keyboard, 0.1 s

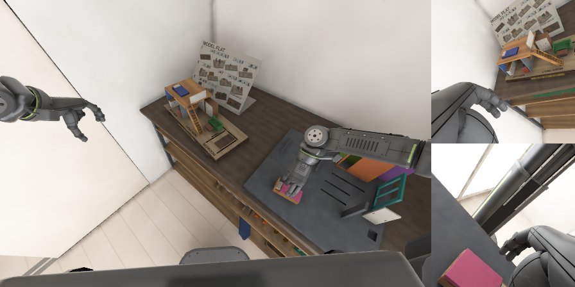R 283 558 235, -1 100 0, -56 -1 -83, 60, tips 12 3 105, 20 76 105, 5 76 105, -8 34 55, -18 32 50. L -332 311 295, 0 100 0, -11 0 -99, 60, tips 13 -3 105, 20 -75 105, 5 -75 105, -8 -33 56, -18 -33 50. Base. Camera 639, 0 79 61, 100 0 0

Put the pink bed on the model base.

-
